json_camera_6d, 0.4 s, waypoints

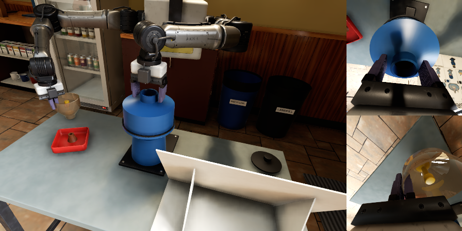R -521 -46 876, -7 84 54, 75 -32 58, 5. L -77 -67 631, -7 84 54, 96 20 -19, 76. Camera 552, 6 -84 -54
{"right": {"position": [-0.521, -0.046, 0.876], "rotation": [-0.658, -0.444, 0.608, 0.750, -0.317, 0.581], "gripper": 0.005}, "left": {"position": [-0.077, -0.067, 0.631], "rotation": [0.269, -0.504, 0.820, 0.960, 0.204, -0.190], "gripper": 0.076}}

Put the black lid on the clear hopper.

{"right": {"position": [-0.479, -0.094, 0.819], "rotation": [-0.658, -0.444, 0.608, 0.750, -0.317, 0.580], "gripper": 0.000}, "left": {"position": [-0.056, -0.106, 0.606], "rotation": [0.283, -0.507, 0.814, 0.957, 0.207, -0.204], "gripper": 0.076}}
